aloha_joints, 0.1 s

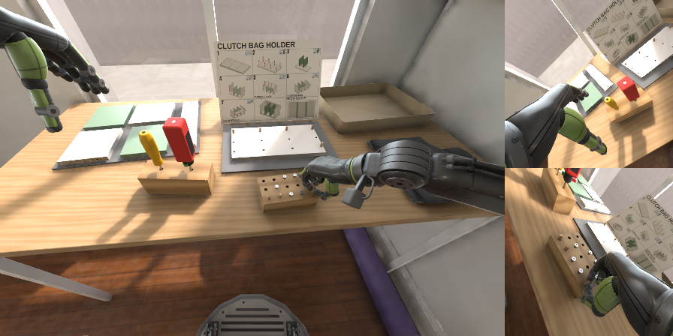R joints 83 68 -85 134 67 -54 32, 394 -159 46, 6 5 -100, 76 65 7, 0, tips 17 35 106, 19 54 107, 7 44 73, -10 40 65, -21 39 58. L joints 139 67 -92 116 98 -96 50, 382 280 306, 0 0 -100, -100 0 0, 96, tips 15 12 123, 21 -106 124, 4 -106 125, -13 -107 122, -28 -104 102. Torso joints 288. Base. Head 0 47. Camera 100 0 456, 68 0 -73, 0 -100 0
[2.426, 1.170, -1.607, 2.028, 1.715, -1.675, 0.865, 1.00, 0.015, 0.012, 0.123, 0.021, -0.106, 0.124, 0.004, -0.106, 0.125, -0.013, -0.107, 0.122, -0.028, -0.104, 0.102, 1.456, 1.194, -1.491, 2.344, 1.164, -0.941, 0.560, 0.00, 0.017, 0.035, 0.106, 0.019, 0.054, 0.107, 0.007, 0.044, 0.073, -0.010, 0.040, 0.065, -0.021, 0.039, 0.058, 0.288, 0.000, 0.000, 0.000, 0.001, 0.823]

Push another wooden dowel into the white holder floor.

[2.426, 1.170, -1.607, 2.028, 1.715, -1.675, 0.865, 1.00, 0.015, 0.012, 0.123, 0.021, -0.106, 0.124, 0.004, -0.106, 0.125, -0.013, -0.107, 0.122, -0.028, -0.104, 0.102, 1.461, 1.193, -1.487, 2.343, 1.173, -0.946, 0.558, 0.00, 0.018, 0.043, 0.102, 0.020, 0.049, 0.105, 0.007, 0.044, 0.070, -0.010, 0.040, 0.062, -0.020, 0.040, 0.055, 0.288, 0.000, 0.000, 0.000, -0.001, 0.822]
